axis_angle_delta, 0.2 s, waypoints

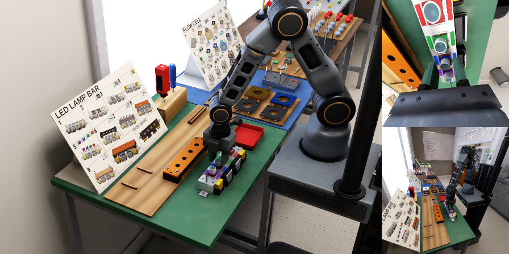R 357 158 78, 0 0 -100, -100 0 0, 33. Base. Camera -155 1264 1029, 40 -72 -56, -87 -48 0

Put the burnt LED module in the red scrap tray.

position: 0.1 0.1 -1.9
base: 0.0 0.0 0.0
